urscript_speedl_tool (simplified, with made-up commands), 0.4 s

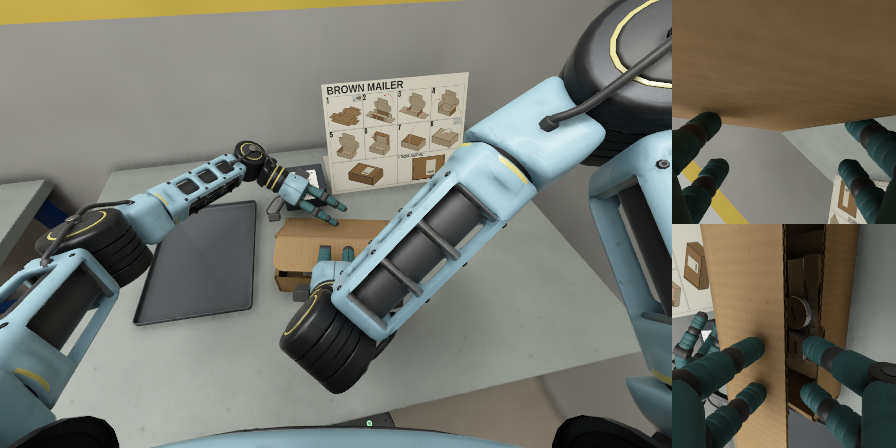R 1 417 215, 4 73 68, -3 68 -73, 24, tips 18 -20 131, 19 20 131, -19 20 131, -19 -21 131. L -7 475 403, 84 48 -25, -19 69 70, 81, tips 19 48 131, 19 -49 131, -19 -48 131, -19 48 131. Base. Head 0 52. Camera 1435, 0 79 61, 100 0 0

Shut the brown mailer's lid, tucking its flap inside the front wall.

right: speedl(in_tool([-0.031, 0.076, -0.045, -0.65, -0.01, 0.02]), a=5)
right: rq_move(235)
right: set_thumb([0.000, 0.017, -0.004])
right: set_index([0.000, -0.020, -0.008])
right: set_middle([0.000, -0.025, -0.005])
right: set_ring([0.000, 0.026, -0.008])
left: speedl(in_tool([-0.001, 0.000, 0.001, 0.00, 0.01, 0.00]), a=5)
left: rq_move(76)
left: set_thumb([0.000, 0.000, 0.000])
left: set_index([0.000, 0.003, -0.001])
left: set_middle([0.000, 0.000, 0.000])
left: set_ring([0.000, 0.000, 0.000])
set_base([0.000, 0.000, 0.000])
set_head([0.00, 0.00])
